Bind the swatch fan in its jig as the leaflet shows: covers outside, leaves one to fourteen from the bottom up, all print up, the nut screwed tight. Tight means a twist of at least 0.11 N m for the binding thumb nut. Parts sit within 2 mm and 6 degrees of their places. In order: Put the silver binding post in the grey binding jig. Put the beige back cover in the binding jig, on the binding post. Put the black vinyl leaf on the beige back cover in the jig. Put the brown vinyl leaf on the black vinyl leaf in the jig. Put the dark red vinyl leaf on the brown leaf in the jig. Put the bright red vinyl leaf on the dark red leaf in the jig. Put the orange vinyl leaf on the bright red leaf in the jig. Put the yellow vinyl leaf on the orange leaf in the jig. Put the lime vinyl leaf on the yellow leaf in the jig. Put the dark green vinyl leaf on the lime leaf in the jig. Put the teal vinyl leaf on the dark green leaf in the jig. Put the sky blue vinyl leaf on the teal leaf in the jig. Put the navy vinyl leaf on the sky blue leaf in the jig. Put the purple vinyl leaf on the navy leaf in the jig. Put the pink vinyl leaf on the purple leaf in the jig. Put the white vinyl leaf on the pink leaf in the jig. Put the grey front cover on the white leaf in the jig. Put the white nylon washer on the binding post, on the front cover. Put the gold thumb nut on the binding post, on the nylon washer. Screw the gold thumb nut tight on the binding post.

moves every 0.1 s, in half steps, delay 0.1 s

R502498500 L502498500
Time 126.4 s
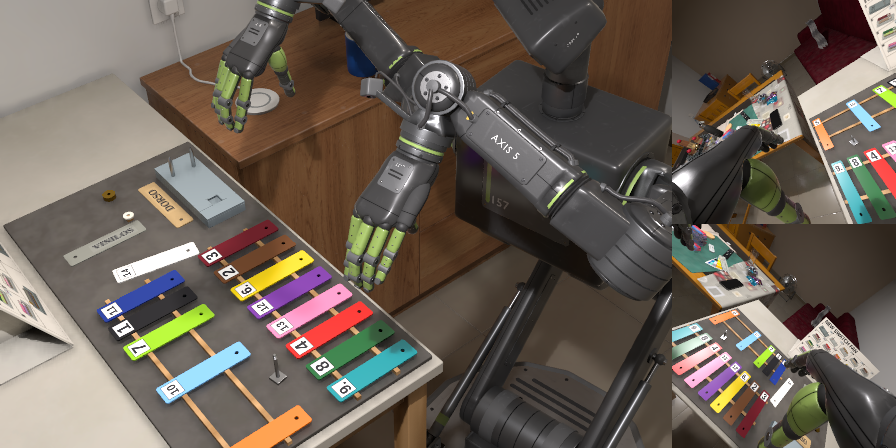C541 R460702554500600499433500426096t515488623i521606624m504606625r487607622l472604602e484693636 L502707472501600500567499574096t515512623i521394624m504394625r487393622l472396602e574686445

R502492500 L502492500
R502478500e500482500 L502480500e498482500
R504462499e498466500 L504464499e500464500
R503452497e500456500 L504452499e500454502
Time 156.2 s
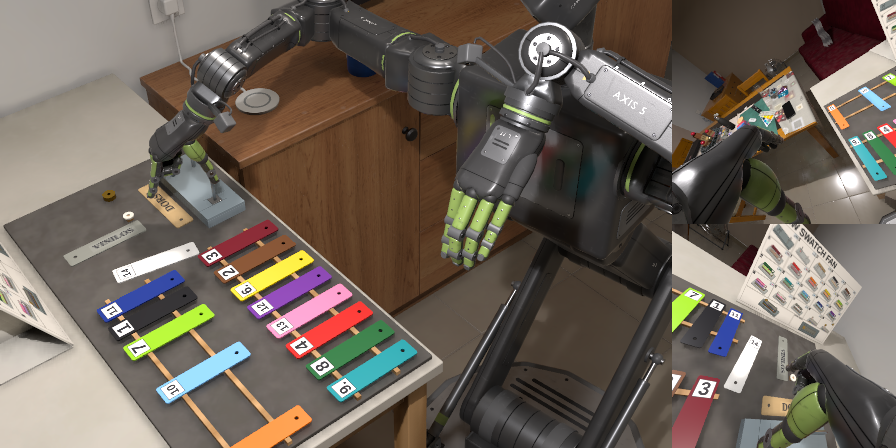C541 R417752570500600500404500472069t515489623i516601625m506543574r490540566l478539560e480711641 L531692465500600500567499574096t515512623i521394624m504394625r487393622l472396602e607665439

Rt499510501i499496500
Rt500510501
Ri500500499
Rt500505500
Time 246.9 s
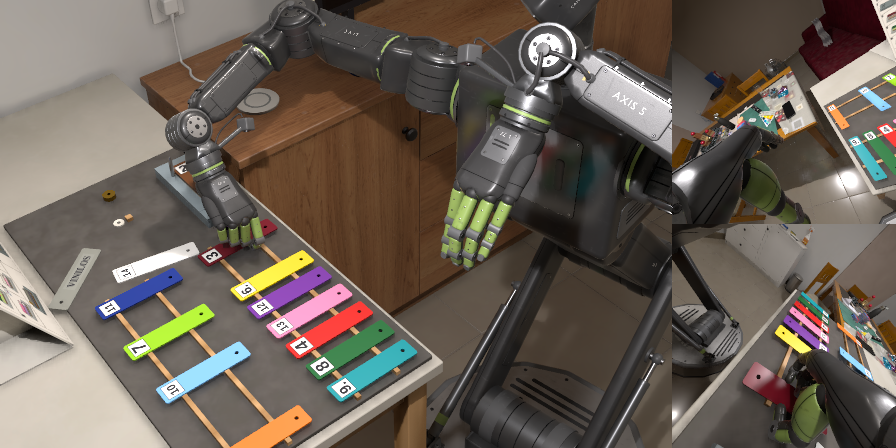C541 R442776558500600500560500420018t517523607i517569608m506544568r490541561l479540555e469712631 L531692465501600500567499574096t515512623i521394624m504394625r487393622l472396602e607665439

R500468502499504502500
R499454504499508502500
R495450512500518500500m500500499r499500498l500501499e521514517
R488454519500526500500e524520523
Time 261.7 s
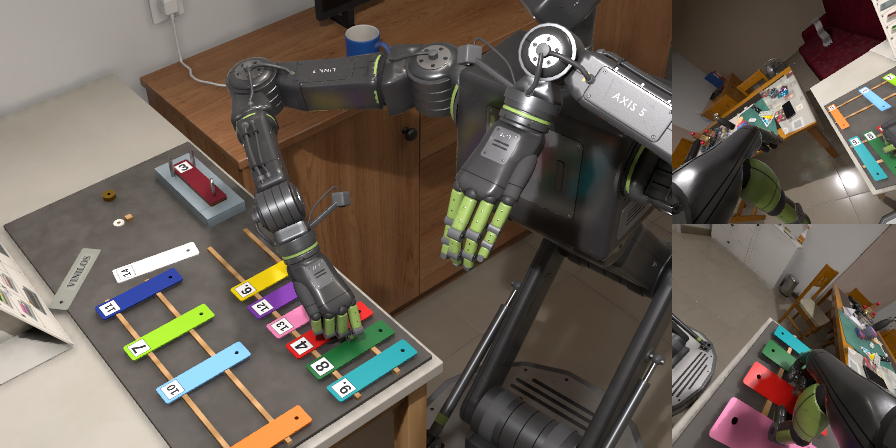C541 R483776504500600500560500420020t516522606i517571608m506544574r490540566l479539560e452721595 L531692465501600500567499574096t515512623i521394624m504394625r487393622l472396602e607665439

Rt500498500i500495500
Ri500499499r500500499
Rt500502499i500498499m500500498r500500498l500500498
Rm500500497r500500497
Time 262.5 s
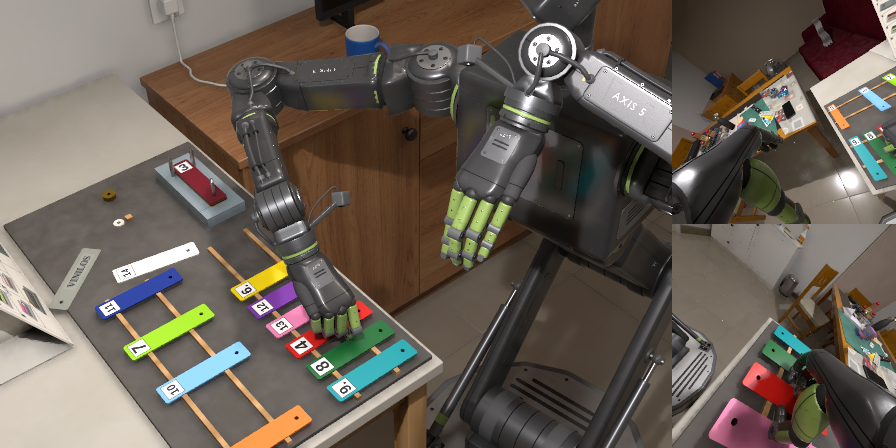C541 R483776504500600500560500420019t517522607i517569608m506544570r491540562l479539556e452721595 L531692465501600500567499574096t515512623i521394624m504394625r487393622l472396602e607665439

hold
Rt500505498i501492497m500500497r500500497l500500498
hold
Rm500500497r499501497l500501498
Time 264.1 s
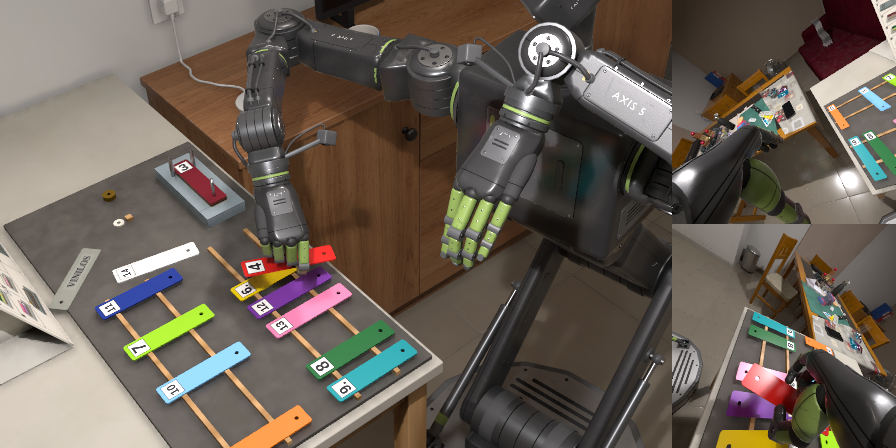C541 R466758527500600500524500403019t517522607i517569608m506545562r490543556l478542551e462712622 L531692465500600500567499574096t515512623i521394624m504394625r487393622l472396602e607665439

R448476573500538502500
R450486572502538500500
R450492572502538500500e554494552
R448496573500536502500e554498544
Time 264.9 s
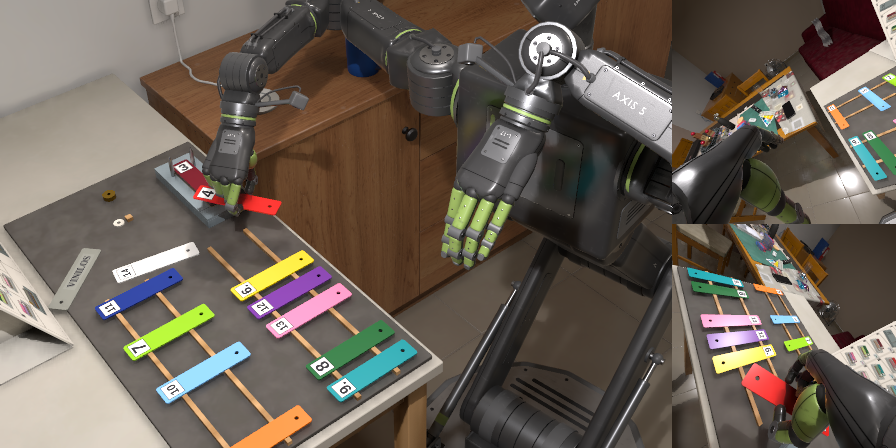C541 R442754562500600500463500407019t517522607i517569608m506545562r490543556l478542551e489707647 L531692465500600500567499574096t515512623i521394624m504394625r487393622l472396602e607665439

R448500573500538502500
R448500573500538500500
R450500572502536500500
R450500572502538501500
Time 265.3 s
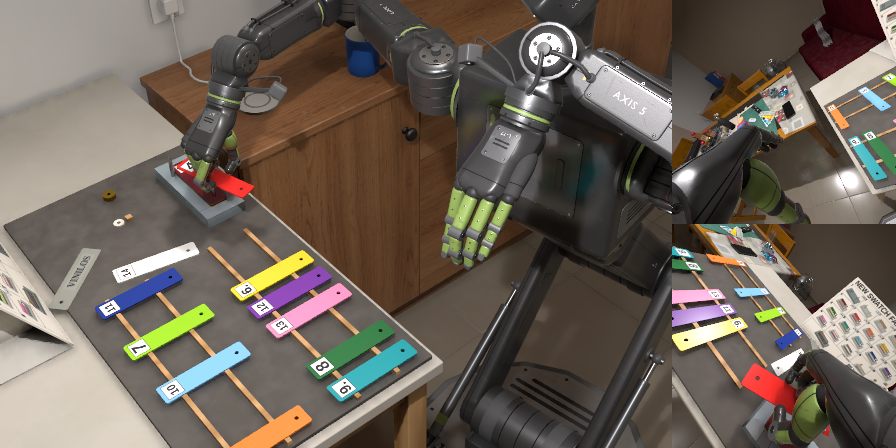C541 R430754578500600500439501421019t517522607i517569608m506545562r490543556l478542551e496705651 L531692465500600500567499574096t515512623i521394624m504394625r487393622l472396602e607665439

R451500566500536502500e517502508
R455504561500532502500
R468506545502524501500
R484508525502514500500
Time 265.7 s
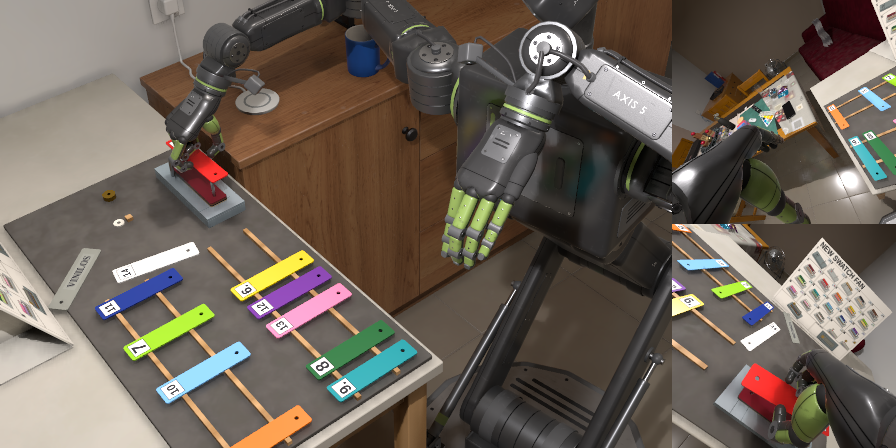C541 R421755591500600501422500438019t517522607i517569608m506545562r490543556l478542551e499705652 L531692465500600500567499574096t515512623i521394624m504394625r487393622l472396602e607665439

R492506510500506500500
hold
hold
hold
hold
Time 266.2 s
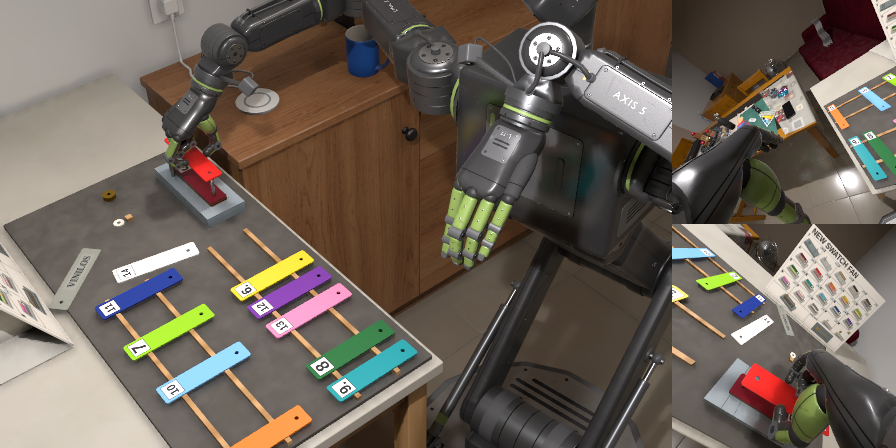C541 R419756593500600500420500440019t517522607i517569608m506545562r490543556l478542551e499704652 L531692465500600500567499574096t515512623i521394624m504394625r487393622l472396602e607665439

hold
R501496496
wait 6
R503502497500502500500
R503506497
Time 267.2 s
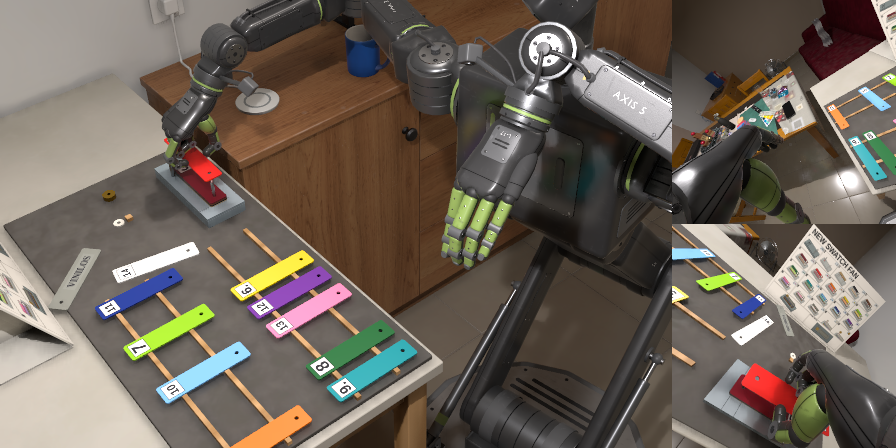C541 R420757592500600500420501440019t517522607i517569608m506545562r490543556l478542551e498704652 L531692465500600500567499574096t515512623i521394624m504394625r487393622l472396602e607665439

R504506499502502500500
R502506500
R501510498
R501512498
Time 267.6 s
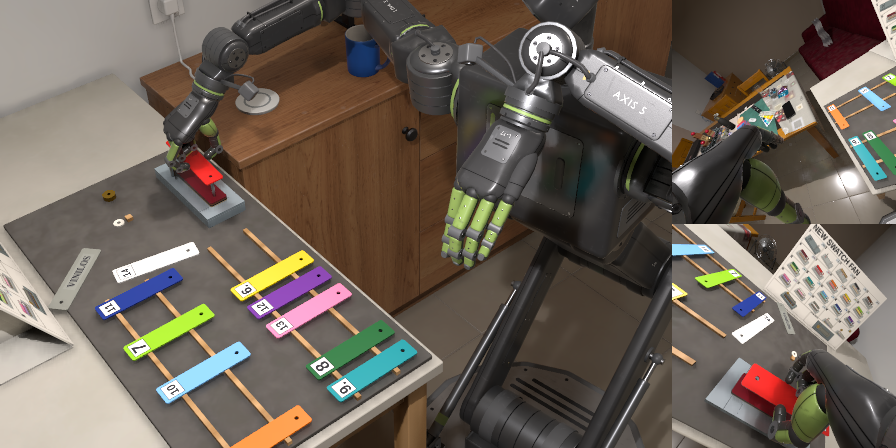C541 R420759592501600501419501441019t517522607i517569608m506545562r490543556l478542551e498704652 L531692465500600500567499574096t515512623i521394624m504394625r487393622l472396602e607665439

R503512497
R503510497
R502506500
R500502502
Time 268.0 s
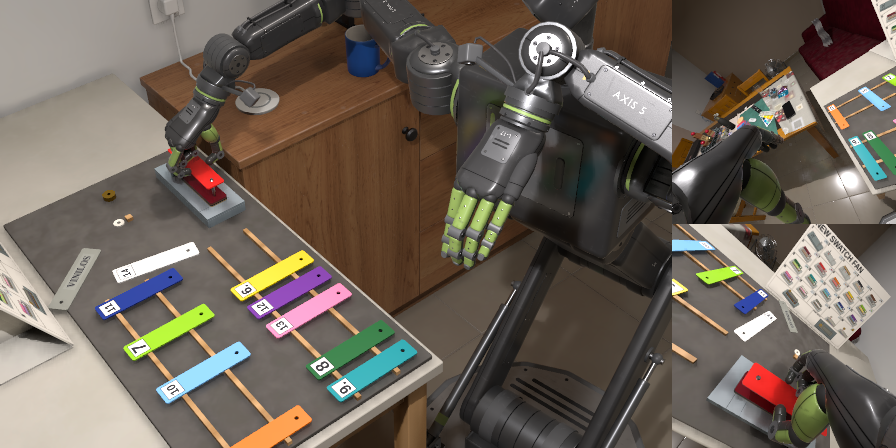C541 R420761592501600501419501441019t517523607i517569608m506545562r490543556l478542551e498704651 L531692465500600500567499574096t515512623i521394624m504394625r487393622l472396602e607665439

R500504500
R501510498
R501518498
R502524500
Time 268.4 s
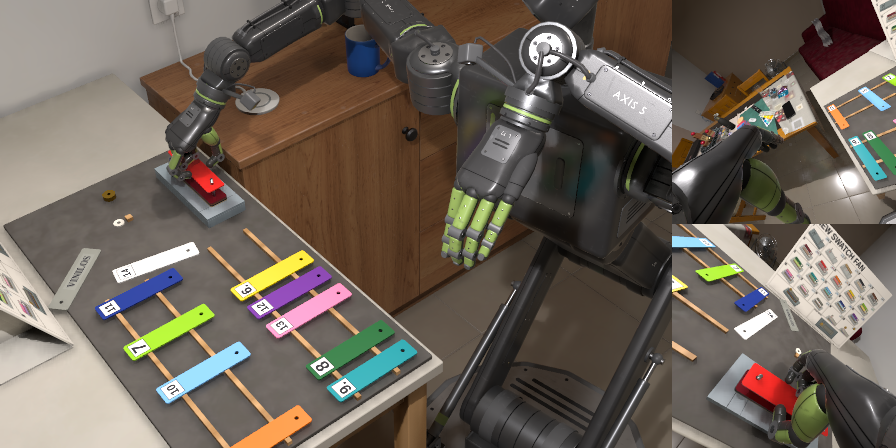C541 R420764592501600501419501441019t517523607i517569608m506545562r490543556l478542551e498704651 L531692465500600500567499574096t515512623i521394624m504394625r487393622l472396602e607665439

R502524500
R501520498
R501514498
R502508500
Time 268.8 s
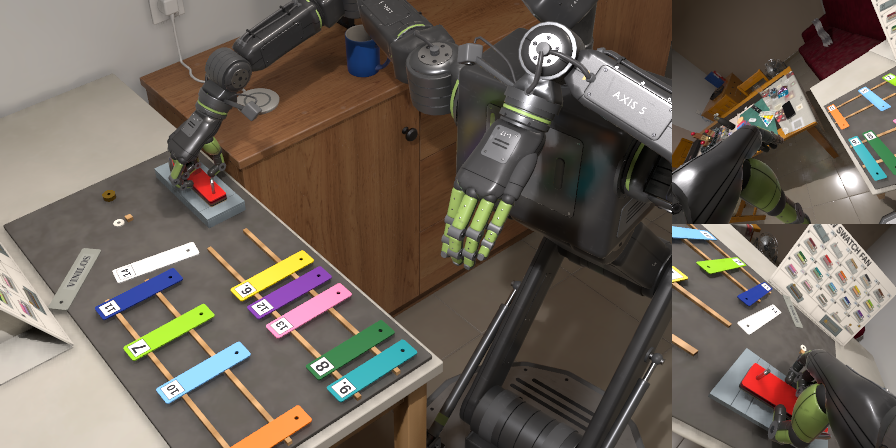C541 R420769592501600501419501441019t517523607i517569608m506545562r490543556l478542551e497704651 L531692465500600500567499574096t515512623i521394624m504394625r487393622l472396602e607665439

R502502500
hold
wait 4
Rt500503499i501496499
Rt501500500i500499500
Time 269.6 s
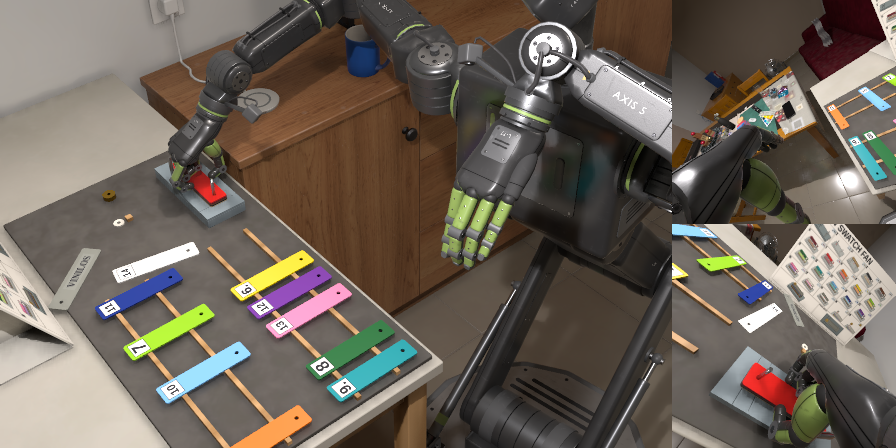C541 R420770592501600501419501441019t517523607i517569608m506545562r490543556l478542551e497704651 L531692465500600500567499574096t515512623i521394624m504394625r487393622l472396602e607665439

Rt500498500i500502500
R501498498t499495501i499505500
Rt499492501i499510499m500499503r500499502l500499501
Rt499495500m500499506r500496503l500500503
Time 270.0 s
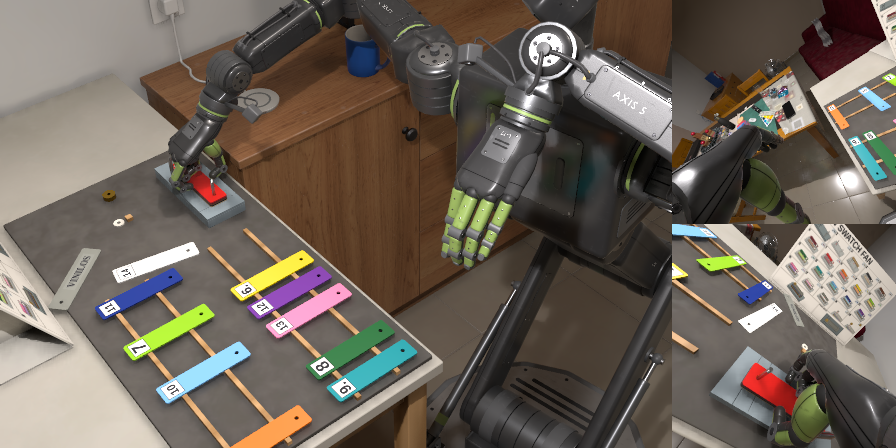C541 R420770592501600501419501441026t516518608i516574608m506545563r490543556l478541551e497704651 L531692465500600500567499574096t515512623i521394624m504394625r487393622l472396602e607665439

Rm500500507r500499505l500499504
Ri500501500m500500506r500499504l501497504
Rm500500506r500502505l501498504
R502498500r500499505l501499504
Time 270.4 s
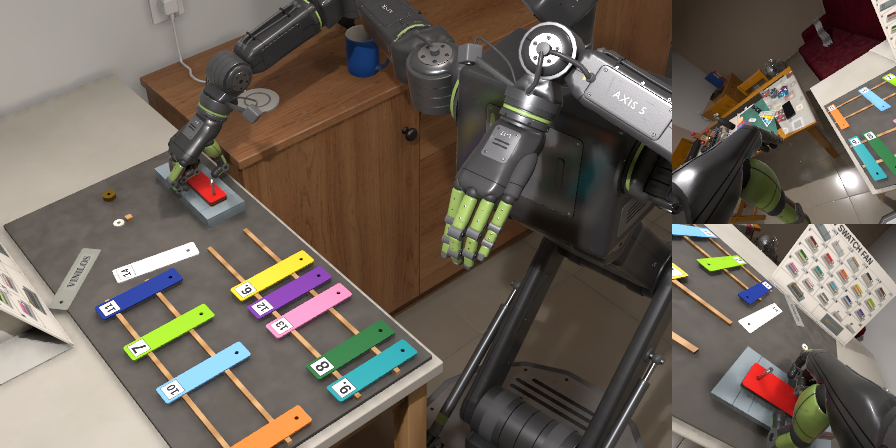C541 R420770592501600501419501441030t516516607i516578607m506544571r490541562l478539556e497704651 L531692465500600500567499574096t515512623i521394624m504394625r487393622l472396602e607665439

Rr500499504
Rr500499503
R502498500m500500501l500500501
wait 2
R502490500
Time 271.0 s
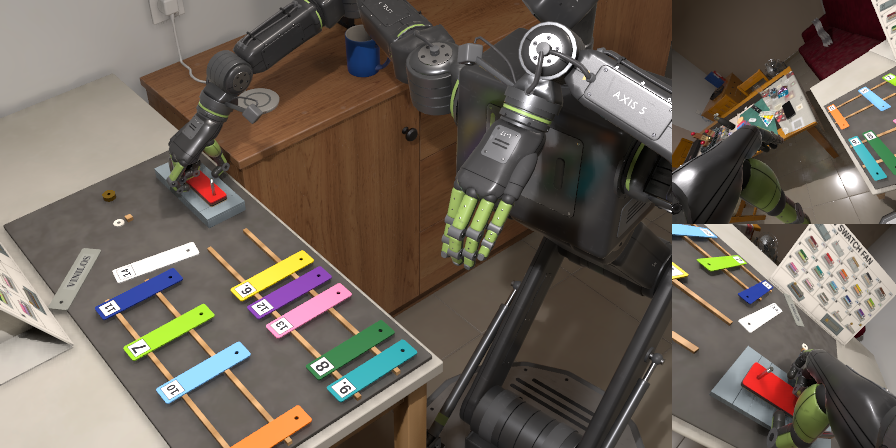C541 R420770592501600501419501441030t516516607i516578607m506544574r490540566l478539559e497704651 L531692465500600500567499574096t515512623i521394624m504394625r487393622l472396602e607665439

R502480500498500500500
R501460498e509506504
R503442495499498502500
R505434480499494502500
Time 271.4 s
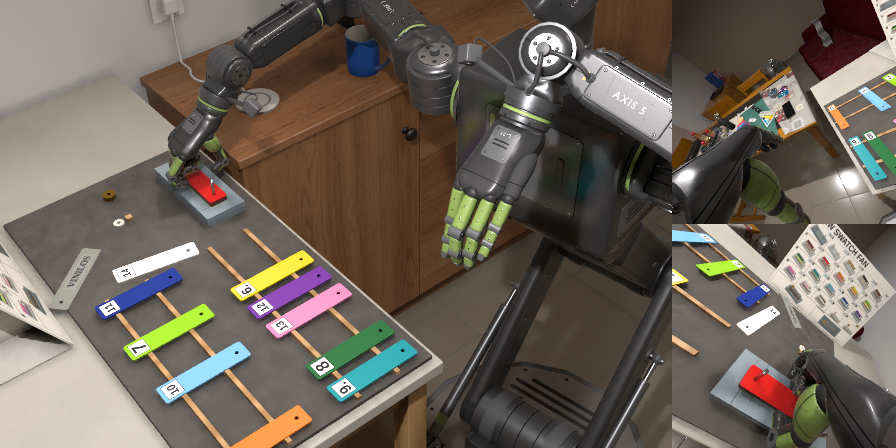C541 R420764592500600500419500441030t516516607i516578607m506544574r490540566l478539560e499705652 L531693465500600500567499574096t515512623i521394624m504394625r487393622l472396602e607666439

R511438460500488500500
R518460434501480498500
R523482412500472500500
R527494401500468500500
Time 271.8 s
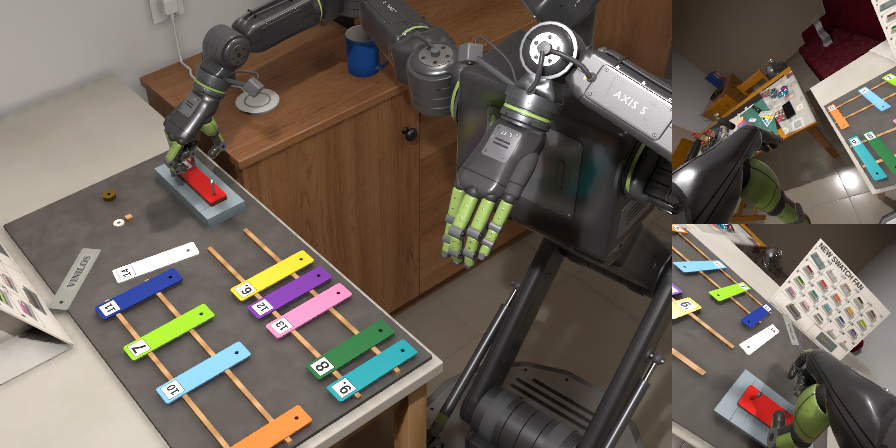C541 R423753582500600500427500432030t516516607i516578607m506544574r490540566l478539560e494704649 L532692465500600500567500574096t515512623i521394624m504394625r487393622l472396602e607666439

R528498398500466500500
R529500396500466500500
R529498396500468500500
R530498398500468500500
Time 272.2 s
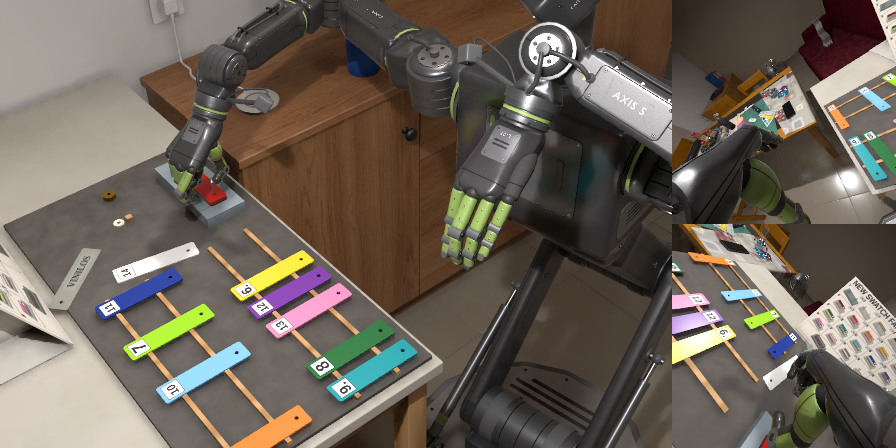C541 R429753560500600500446500416030t516516607i516578607m506544574r490540566l478539560e481706642 L531692465500600500567499574096t515512623i521394624m504394625r487393622l472396602e607666439

R530498398498466499500
R529498396498466499500
R530498398500468500500
R532498397500466500500
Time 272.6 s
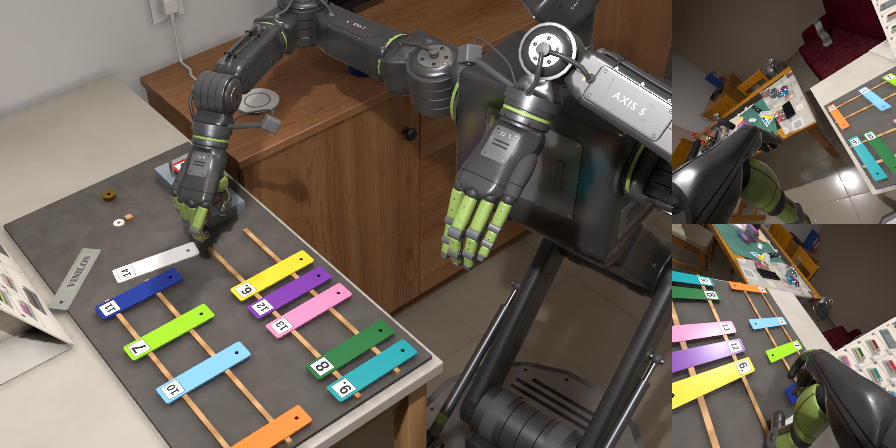C541 R434753540500600500466500406030t516516607i516578607m506544574r490540566l478539560e470709632 L531692465500600500567499574096t515512623i521394624m504394625r487393622l472396602e607665439

R530498398498466500500e445512421
R530498398498466500500e449508414
R530498398500468502500
R532502399500468502500
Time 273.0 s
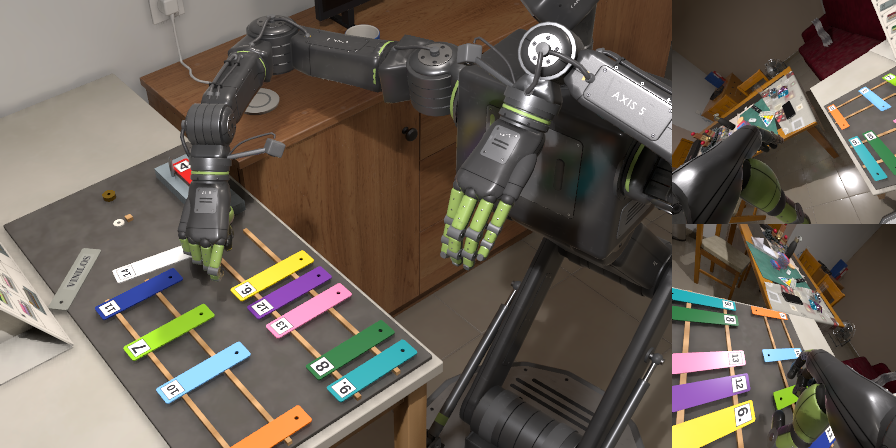C541 R441753515500600500494500400030t516516607i516578607m506544574r490540566l478539560e455713609 L531693465501600500567499574096t515512623i521394624m504394625r487393622l472396602e607666439

R530506400498468500500
R531514401498468500500
R531520403500468500500
R531524401500468500500
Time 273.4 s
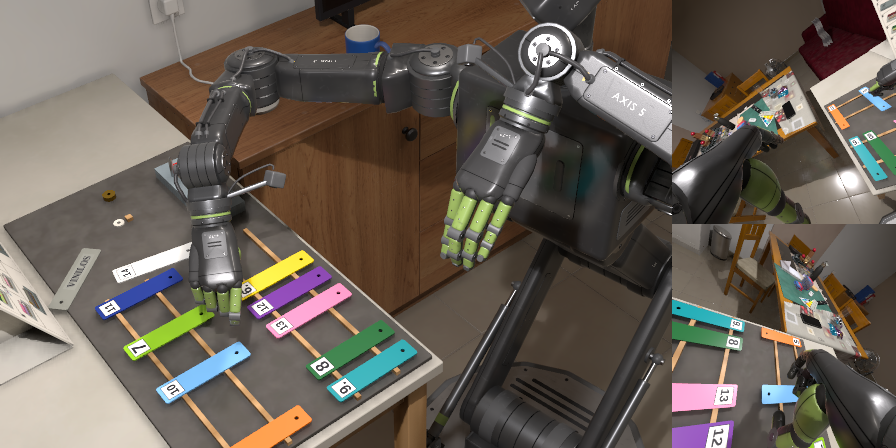C541 R446755495500600500516500401030t516516607i516578607m506544574r490540566l478539560e451715592 L531692465501600500567499574096t515512623i521394624m504394625r487393622l472396602e607665439

R531526403498468500500e500512393
R529526404498468500500
R529524404498468500500
R530524406500470500500
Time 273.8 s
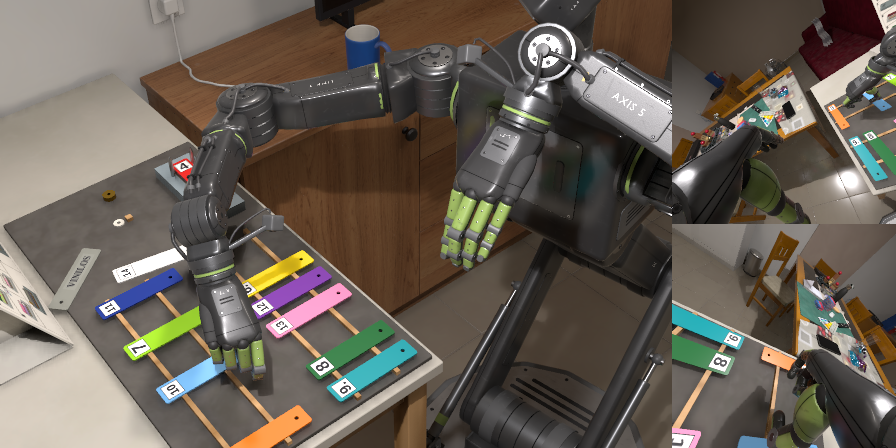C541 R453762471501600500542500409030t516516607i516578607m506544574r490540566l478539560e452720562 L531692465501600500567499574096t515512623i521394624m504394625r487393622l472396602e607665439

R527522417500472502500
R521516437499478502500
R513508462498488500500
R506502482498494500500
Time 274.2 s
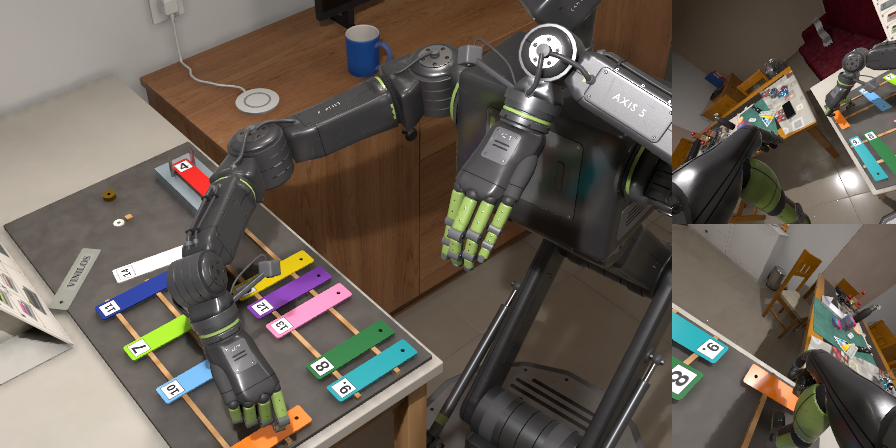C541 R457766455500600500558500418030t516516607i516578607m506544574r490540566l478539560e457722546 L531693465500600500567499574096t515512623i521394624m504394625r487393622l472396602e607665439

hold
hold
hold
hold
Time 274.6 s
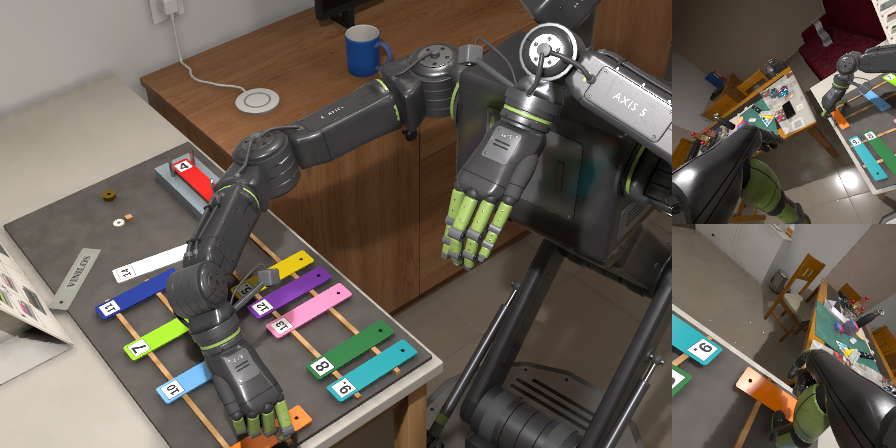C541 R458767453500600500560500420030t516516607i516578607m506544574r490540566l478539560e459722542 L531692465500600500567499574096t515512623i521394624m504394625r487393622l472396602e607665439

hold
R501498504
hold
R501498504
hold
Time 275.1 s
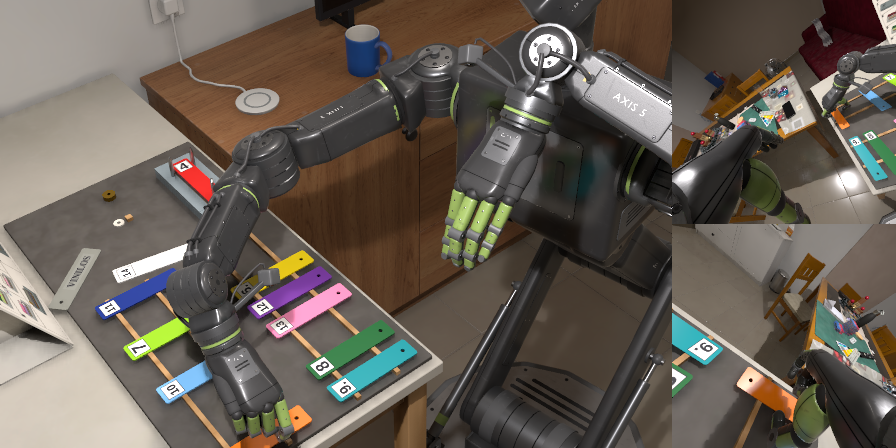C541 R458767453500600500560500420030t516516607i516578607m506544574r490540566l478539560e459722543 L531692465500600501567499574096t515512623i521394624m504394625r487393622l472396602e607665439

hold
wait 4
R502508501
R504520499
R506530499
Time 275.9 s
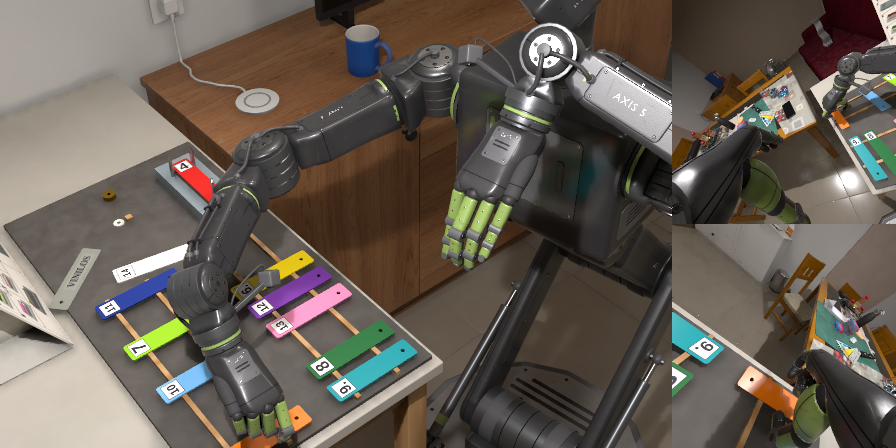C541 R458769453500600500560500420030t516516607i516578607m506544574r490540566l478539560e459723543 L531692465500600500567499574096t515512623i521394624m504394625r487393622l472396602e607665439

R506532499
R506526499
R504516501
hold
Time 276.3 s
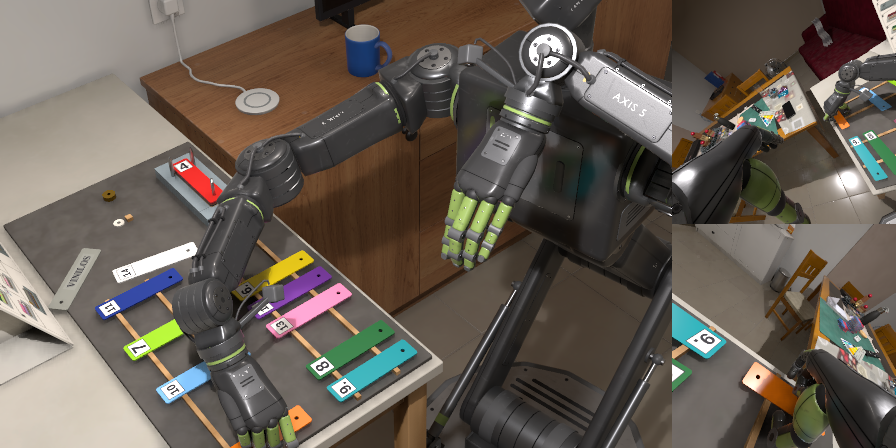C541 R459775452500600500560500420030t516516607i516578607m506544574r490540566l478539560e460726542 L531692465500600501567499574096t515512623i521394624m504394625r487393622l472396602e607665439

R500500502
hold
hold
Rt500503499i500495500
Rt500504499
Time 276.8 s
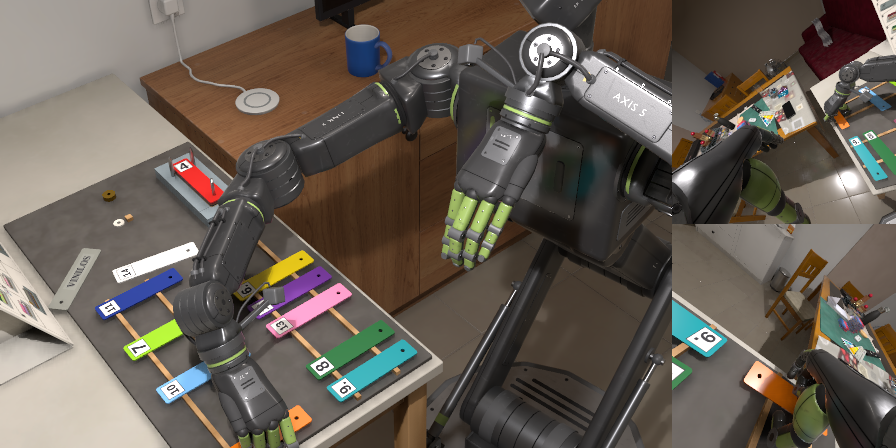C541 R459776453500600500560500420029t516516607i516577607m506544574r490540566l478539560e460726542 L531692465500600500567499574096t515512623i521394624m504394625r487393622l472396602e607665439

Ri501495500
Rt501505500i501495500
Ri501495500
Ri500495500
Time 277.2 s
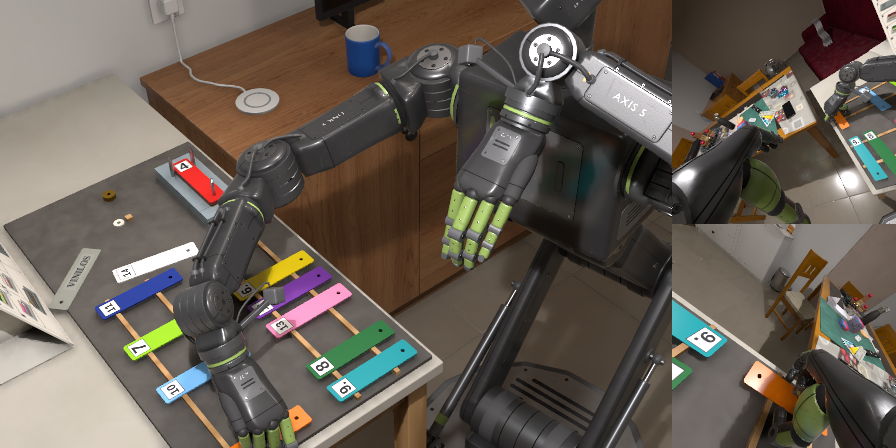C541 R459776452500600500560500420021t516522607i517570608m506544574r490540566l478539560e460726542 L531692465500600501567499574096t515512623i521394624m504394625r487393622l472396602e607665439

Rt500502500i500495500
Rt500498499i500499499
Rt500501499i501497499m500500498r500500498l501500498
R500498502t500502499m500500497r500500497
Rt500504499i500496499m500500497l501500497
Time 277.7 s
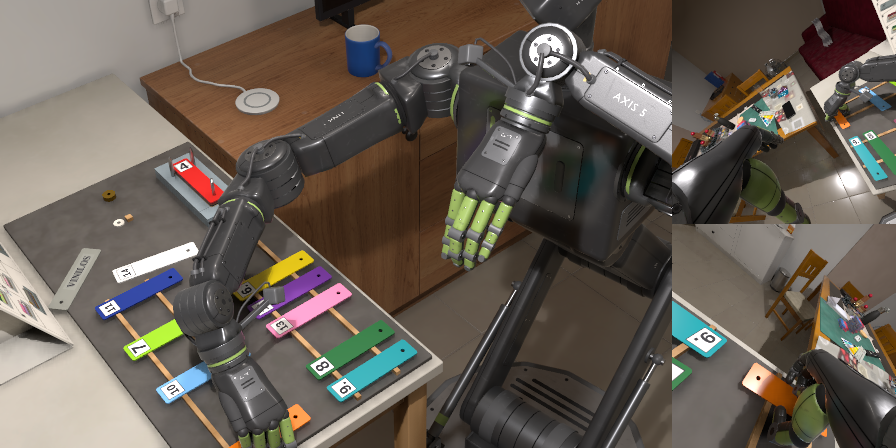C541 R459776452500600500560500420020t517521606i517568607m506544574r490540566l479539559e460726542 L531692465500600501567499574096t515512623i521394624m504394625r487393622l472396602e607665439

Rt500505499i500495499m500500497r500500497
Rm500500497r500500497l500500497
Rt500505498i501493498m500500497r500500497
Rt500506498i501492497m500500497r500500497l500501498
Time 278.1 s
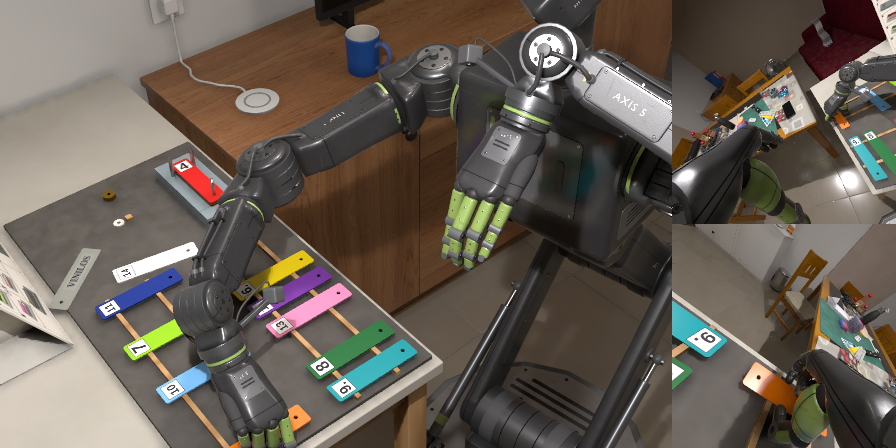C541 R459775453500600500560500420019t517522607i517569608m506544569r490540562l479539556e460726542 L531692465500600500567499574096t515512623i521394624m504394625r487393622l472396602e607665439

Rm500500497r500500497l501501498
hold
Rm500500497r500501498l500501498
hold
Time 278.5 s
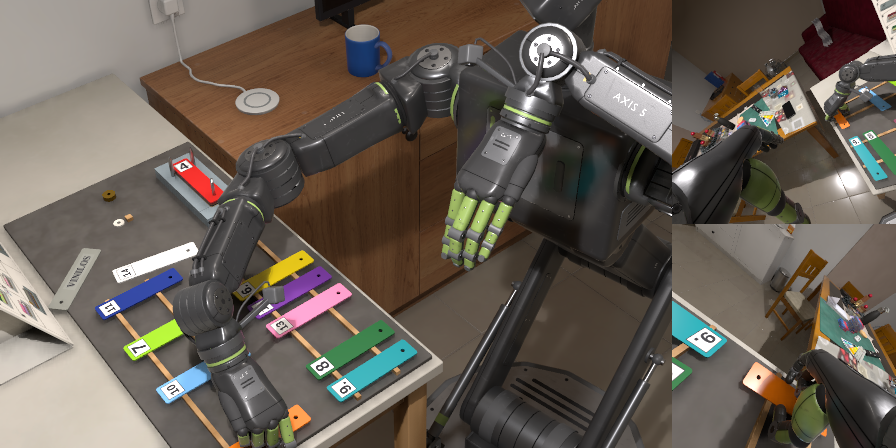C541 R459775453500600500560500420019t517523607i517569608m506544566r491540558l479540553e460726542 L531692465500600501567499574096t515512623i521394624m504394625r487393622l472396602e607665439

hold
R502494501m500501498r499501499l500501499
R500486502502502500500e500488498
R500470506e495480503
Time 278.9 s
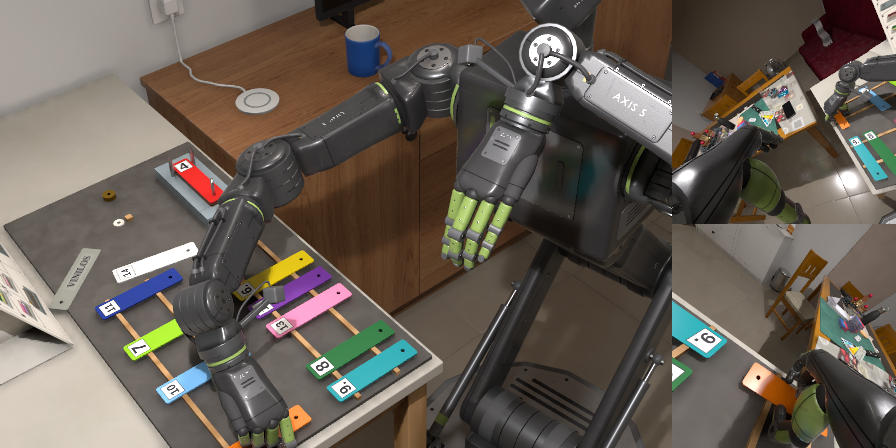C541 R459775453500600500559500420019t517522607i517569608m506545563r490541557l478541552e460725542 L531692465500600501567499574096t515512623i521394624m504394625r487393622l472396602e607665439

R498456515500504500500r500501499e486474520
R491454537500512500500e475478548
R483456562500520500500
R477462582500526500500
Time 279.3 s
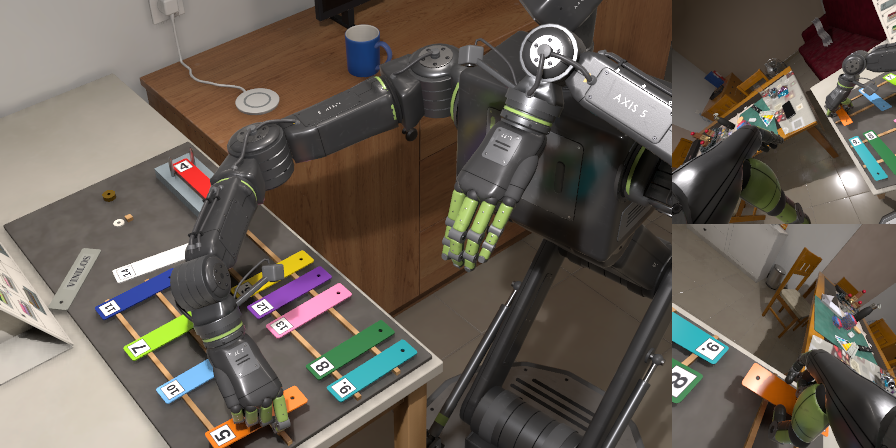C541 R456766460500600501552501415019t517522607i517569608m506545563r490542556l478542551e454721552 L532692465500600501567499574096t515512623i521394624m504394625r487393622l472396602e607665439

R474466595500530500500
R472468600500532500500
R473470598500532500500
R475470597500530500500
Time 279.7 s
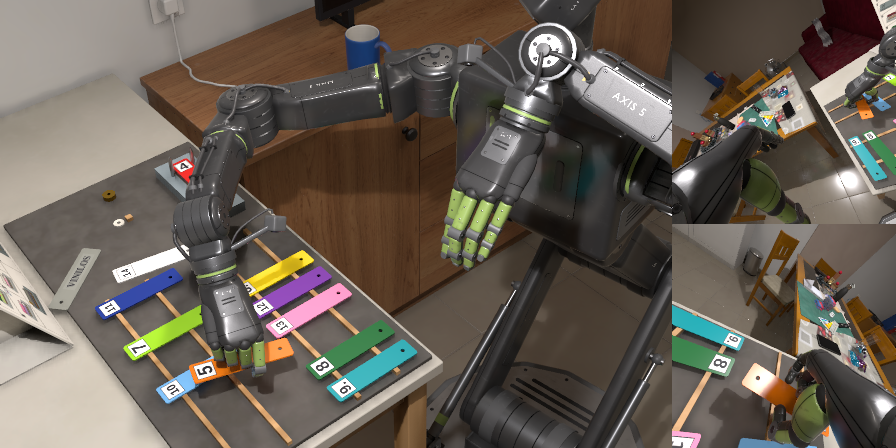C541 R451760479500600500534500406019t517522607i517569608m506545563r490542556l478542551e450718571 L531692465500600501567499574096t515512623i521394624m504394625r487393622l472396602e607665439

R475470597500530500500
R473474598502532500500e512480598
R473478598502532500500e519476600
R473486599500532500500
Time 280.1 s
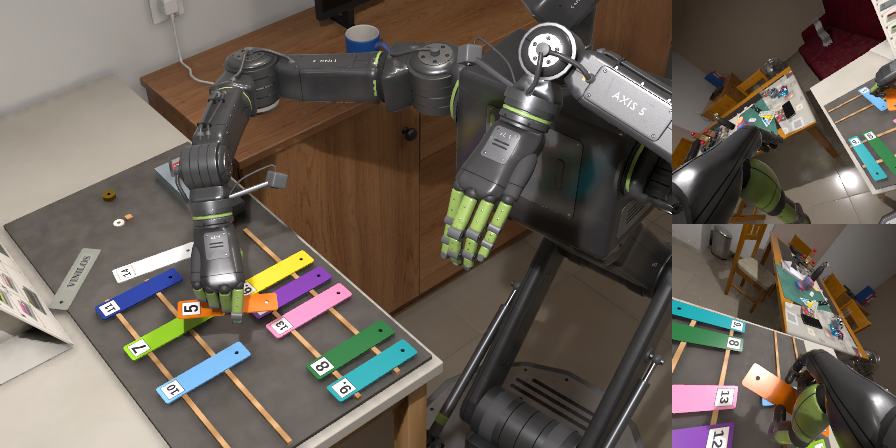C541 R444754503500600500507500400019t517522607i517569608m506545563r490542556l478542551e452713600 L531692465500600500567499574096t515512623i521394624m504394625r487393622l472396602e607665439

R474494601500532498500
R474494601500532500500
R473498599502532500500
R474498601502532500500
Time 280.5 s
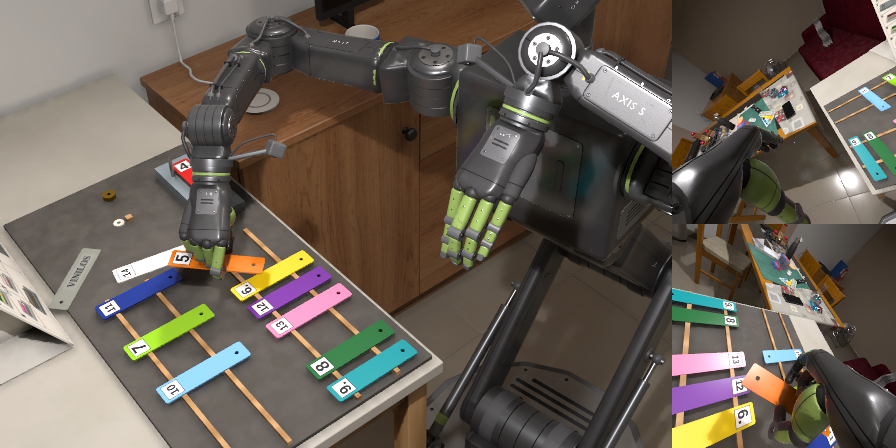C541 R438753525500600500482500402019t517522607i517569608m506545563r490542556l478542551e462711621 L531692465500600500567499574096t515512623i521394624m504394625r487393622l472396602e607665439

R474496601502532500500
R472496602500532500500
R472498602500532500500
R474498601502532500500
